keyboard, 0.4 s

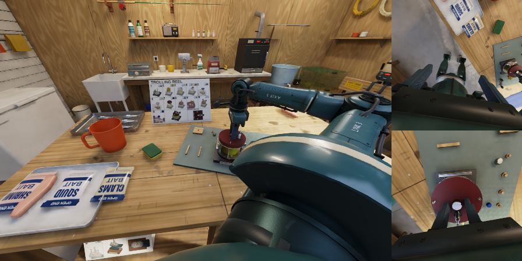R 167 349 473, 0 100 -1, 7 1 100, 35. L -251 -20 116, 0 100 0, 68 0 74, 110. Base. Head -47 35. Camera 493, 0 57 82, 100 0 0

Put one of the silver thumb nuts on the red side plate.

R> d1 r14 w1 e1
